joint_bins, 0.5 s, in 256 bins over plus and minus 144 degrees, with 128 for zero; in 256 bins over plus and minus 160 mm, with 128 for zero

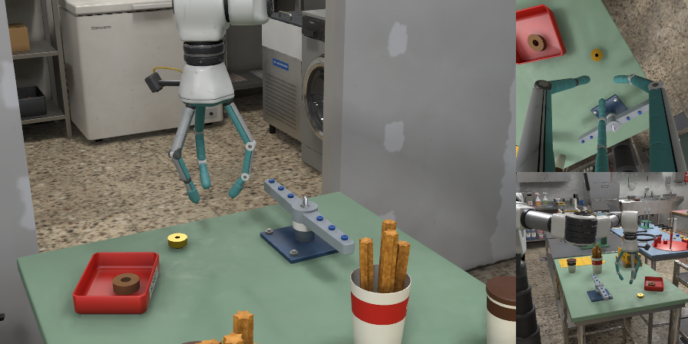R joints 85 41 -91 107 85 -87 -145, 564 -150 99, -1 0 -100, -85 -52 1, 54, tips 0 -34 199, 29 17 200, -29 17 200. Torso joints 430. Base. Camera 784 867 522, -26 -90 -36, -96 28 -1

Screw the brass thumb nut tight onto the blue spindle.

126 125 126 119 127 132 117 79 128 128 128 128 128 128 128 128 128 128 128 128 128
